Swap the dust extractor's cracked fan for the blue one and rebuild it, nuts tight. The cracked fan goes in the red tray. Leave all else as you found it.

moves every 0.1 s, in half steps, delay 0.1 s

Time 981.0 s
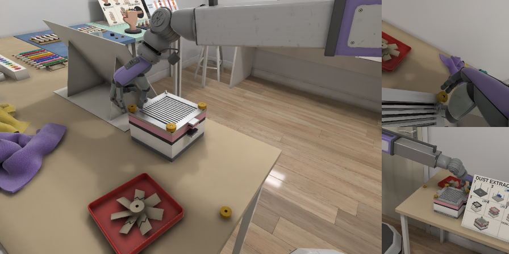C535 R462583392500600501410500457031t515524621i524570623m506571623r492531578l482532570e508529395

hold
Rt500501500i500498500m500499500
Rt500504500i500495500m500495500
Ri500495500
Rt500504501i500494500m500495500
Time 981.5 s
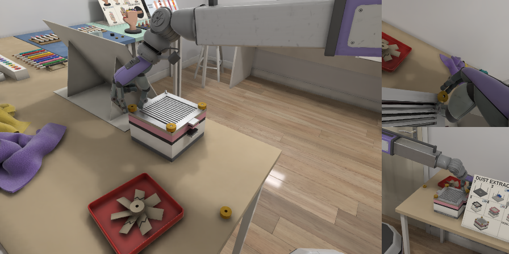C535 R463583393500600500410500457027t515526621i524567623m506568623r492531578l482532570e507529395

Rt500503500i500494499m500495500
Rt500504500i500495499m500495500
Rt500499500i500499500m500495500
Rt501507498i499497500m500497499r500500498
Rt502516495i498492499m500494497r500499496l501499497
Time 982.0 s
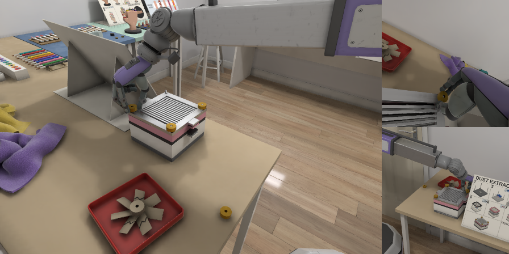C535 R462583392500600500410500457020t515528622i524564623m506563623r492531578l482532570e507529395

Rl501499496
R503498501500506500500r500499496l502499496
R503498501500542500500t502515495i499491498m499493497r500499496l502500496
R503498501500580500500r500499496l501500496
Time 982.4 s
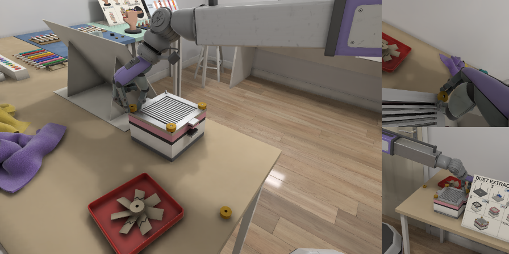C535 R462583393500600500409500458018t515530622i523563623m507563623r492530575l483531566e508529395

R503498498502600499500t502516495m499492497r500499496l501499496
R503498501503604501500t503518494i498490498m500491497r500499496l500499496
R503498501503602501500t503520493i498489497m500490496r500499496l501500496
R502498499503602501500t504521492i498488497r500499496
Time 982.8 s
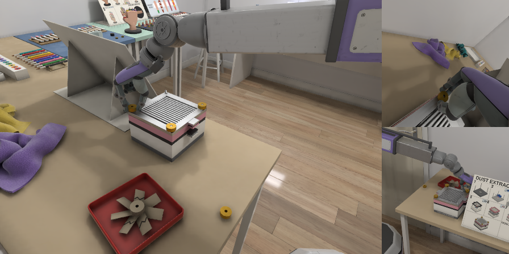C535 R463584393501600499403501524017t514530622i524563623m506563623r492529571l484530561e512529379

R502498499503604501500m499489496r500499496l500500498
R502498499503604501500r500500496l500500498
R502498499502604499500
R502498499502604499500
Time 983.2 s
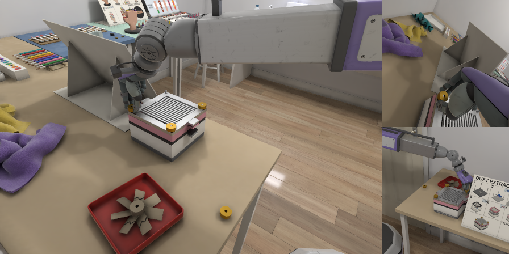C535 R463584393500600499445501583017t514531622i524563623m506562623r492528566l483530558e505529364

R503498501503606498500r500500497
R503498501501604497500
R502498499501604497500
R502498499501596497500
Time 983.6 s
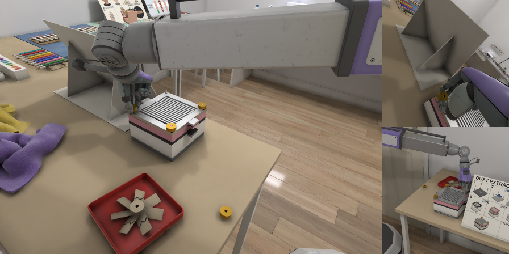C535 R463584393499600500518501598017t515530622i524563623m505562623r492528564l483531556e486529358

R502496499501562497500
R502496499499524498500
hold
Rt503518493i498489497m500491496
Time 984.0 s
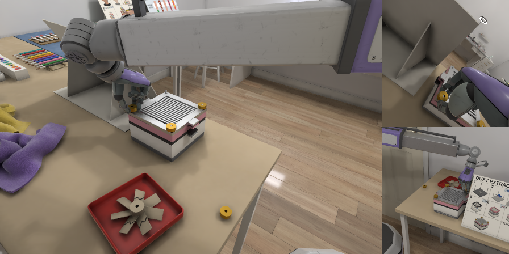C535 R463584393500600500560500580017t515531622i524563623m505562623r492528564l483531556e473530361

Rt502515495i498491498m500493497
R502496499500496500500t501505499i499497500m500498499r500500499
R503494501500486500500t500499500i500499500m499500500r500500501
R503494501500454500500i501500500m500501500r499500500
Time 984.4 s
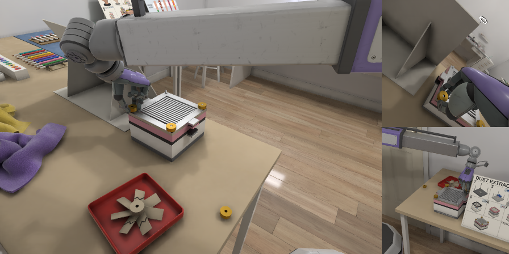C535 R462583392500600500559500581018t515530622i524563623m505563623r493528564l483531556e474530361

R503496501500420500500t500499500i500501500r500500499
R502496499500402500500m500501500r500500499
R503498501500398500500t499497500i499503500m500503500
R503498501498396501500t500494500i500507500m500507499r500500503l500500502
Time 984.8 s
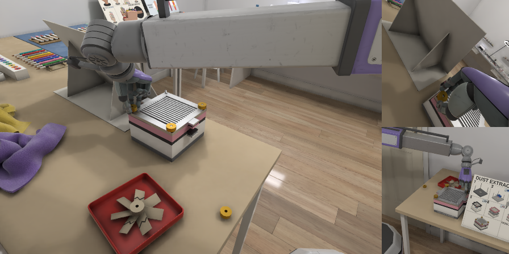C535 R462583392501600500504500600022t515529622i524565623m505565624r493528565l483531556e491529358

R504498500499396503500i500506500m501507499r500500505l499500508
R504498500499396503500t500498500m501504500r499502508l499500507
R503498501499398503500i500500499r499501506l499501510
R502496503499398503500
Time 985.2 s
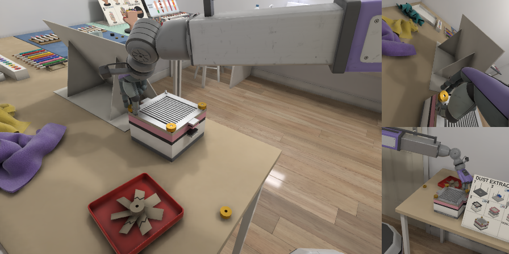C535 R462583392502600500441501581033t515523622i524571623m506571623r492528570l482530562e505529364

R505496504499398503500m500499500r500501503l500502505
R505496504498398504500r500501503l500501502
R502498503498398504500l500501502
R499498503497398502500r499501502l500501502
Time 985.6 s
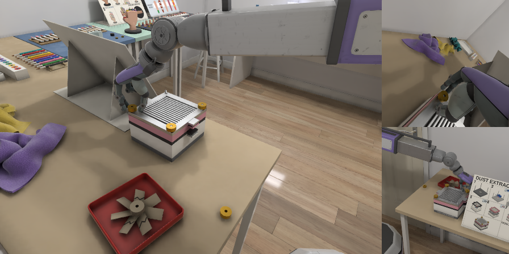C535 R463583392501600501401501511031t515524622i524570623m506571623r492530576l482532569e512529383

R501498502497402502500
R501496502497438502500
R501496502498476501500l501500501
R503498501
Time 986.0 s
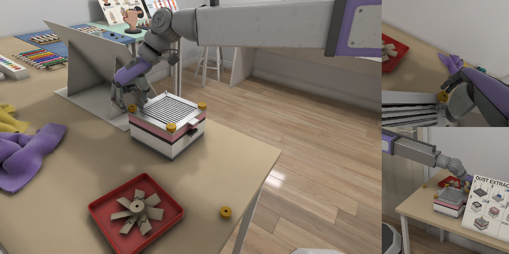C535 R462583392500600501410500457031t515524622i524570623m506571623r491531578l481533570e507529395

hold
R503498501498500501500
hold
Rt500504500i500498500m500496500
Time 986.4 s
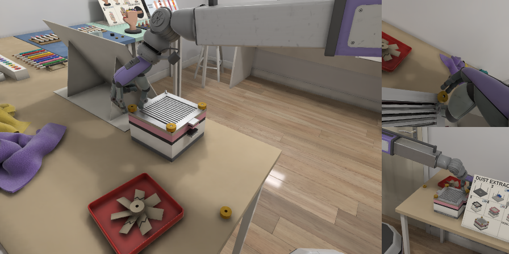C535 R462583393500600500410500457031t515524622i524570623m506571623r491531578l482532570e507529395

Rt500505500i500497500m500494500
Rt500505500i500497500
Rt500505500i500497500m500494500
Rt500505500i500496500m500494500
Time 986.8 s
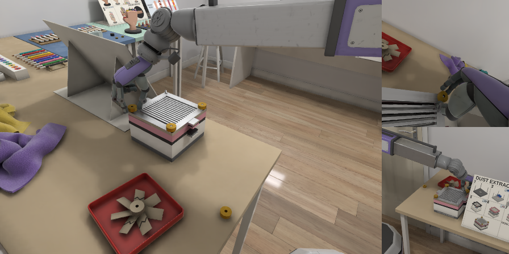C535 R462583393500600500410500457023t515528622i524568623m506566623r491531578l482532570e508529395

Rt500499500m500499500
Ri500496500
Ri500496500
Ri500496499
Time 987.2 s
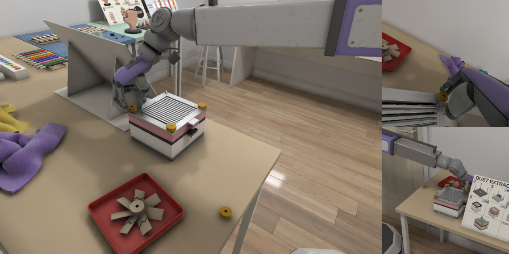C535 R462583393500600500410500457021t515528622i524564623m506564624r491531578l482532570e507529395

Rt501509497i499498499m500494498r500500499l501500499
Rt502516496i498495499m500491497r501499496l501499496
Rt501514496l502499496
R503498501500522500500t501515495i499493498r500499496l502499496
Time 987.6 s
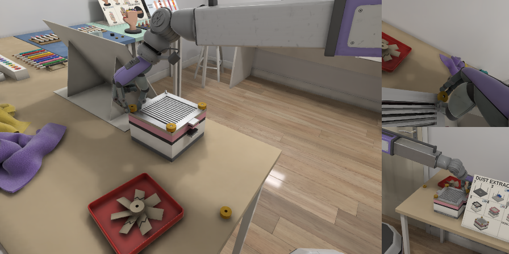C535 R462583393500600500410500457018t515530622i524563623m506563623r491531577l482532569e507529395

R502498499500564500500m500491496r500499496l502500496
R503498501502594499500r500499496l501499496
R502498499502602499500t502515495i498493498r500499496l501499496
R502498499503602501500t502517494i498491498m499489496r500499496l501499496
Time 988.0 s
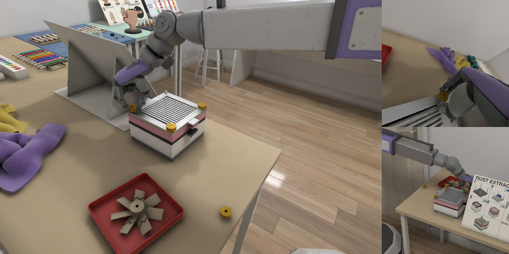C535 R463584393501600500400501495017t514531622i524563622m506563623r492530573l483531563e512529386

R502498499501602502500t503518493m499488495r500499496
R502498499503602501500t503519493i498489497r500499496l500500498
R502498499503604501500r500499496l500501498
R502496499502606499500r500500496
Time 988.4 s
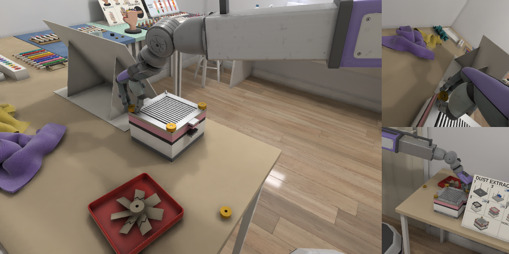C535 R463584392500600499423501564017t515531621i524563623m506563623r492528568l484530559e509529369

R503496501502606499500
R503498501503604498500
R502498499503604498500t502519493r500500497l500500499
R502496499501604497500
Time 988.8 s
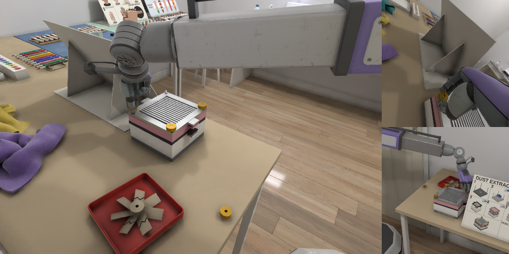C535 R463584393499600499489501599017t515531622i524562623m506563623r492528566l483531557e494529359

R503496501499604498500
R503496501501582497500
R502496499501540497500
R502496499499512498500
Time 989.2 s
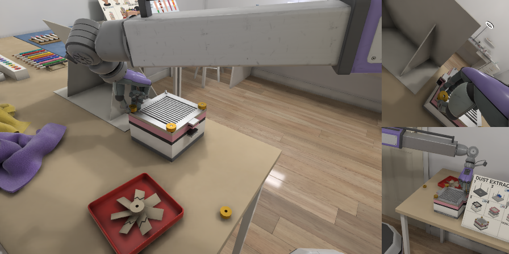C535 R462584393499600500556500583017t515531622i524562623m506563623r492528564l483531556e475530361

Rt501513496i499493498m500492497
Rt502515495i498492498m500491497
R503496501500498500500t501508498i499496499m500495498
R503494501500494500500t500501500i500499500m500499500r500500501
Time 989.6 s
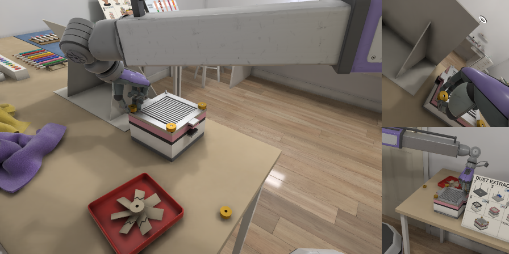C535 R462584393500600500560500580017t515531622i524563623m506563623r492528564l483531556e473530361

R503494501500470500500t500499500i501500500m500500499r500500501
R503496501500434500500i500501500m500501500r500500499
R503496501500408500500t500499499r500500499
R502496499500398500500i499501500m500501500
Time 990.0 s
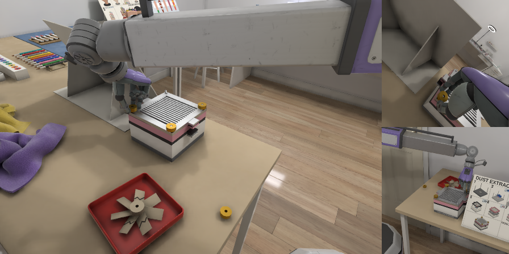C535 R462583393500600500540500592020t515529622i525564623m506565623r492528565l483531556e479529359

R503498501498398501500t499496500i500505500m500505500r500500501l500500501
R504498500499396503500t500496500i500506500m500506499r499501506l500500505
R504498500499398503500i500506500l500499507
R505498501499398503500i500502500r499503507l499501507
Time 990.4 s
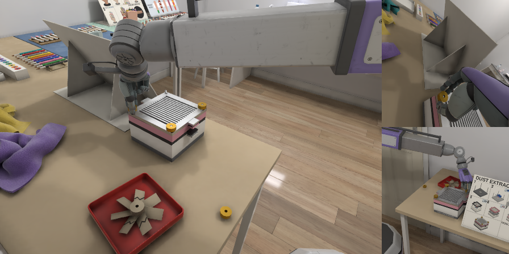C535 R462583392501600500467501594028t515526622i524568623m506569623r492528566l483531557e498529360

R504498502499398503500m501500500r500502507l500501505
R504498502499398503500r500502506l500501503
R501496502498398504500l500501506
R501498502497398502500r500500502l500501506
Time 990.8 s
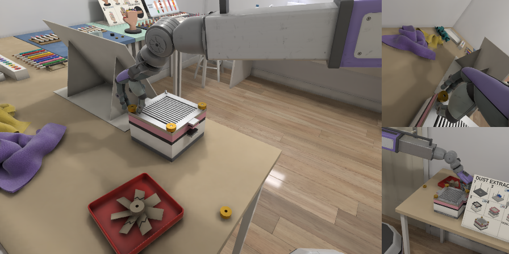C535 R463583392502600501411501546031t515524622i524571623m506571623r492531575l482531565e511529373

R501498502497398502500
R501498502497396502500r500500501
R501498502497420502500
R501498502497460502500
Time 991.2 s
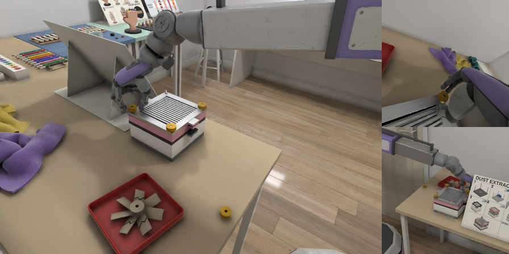C535 R463584392501600501404501474031t515524622i524570623m507570623r492531578l482532570e510529390

hold
hold
Rt500501500i500499500m500499500
Rt500504500i500496500m500496500
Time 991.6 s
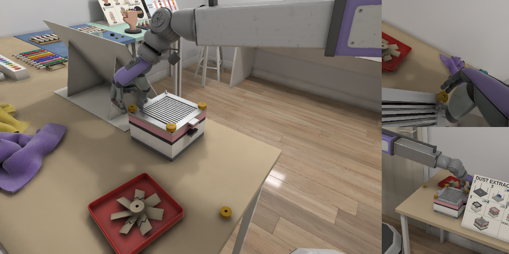C535 R462584392500600500410500457031t515524622i524570623m507570623r492531578l482532570e508529395

Rm500496500
R503496501t500504500i500496500m500496500
Rt500503500i500496500m500496500
Rt500503500i500496500m500496500
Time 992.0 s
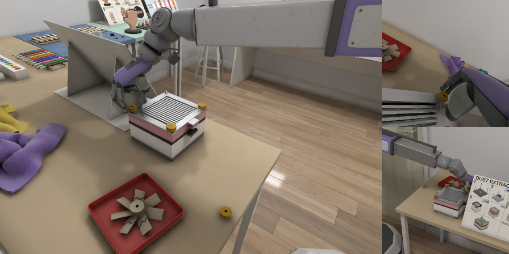C535 R463583392500600500410500457023t515528622i524566623m507566623r492531578l482532570e508529395

Rt500499500i500496499m500496500
Ri499496499m500501500
Ri499498500m500501500
R503498501t500509498i499498500m499496498r500500498l500500499
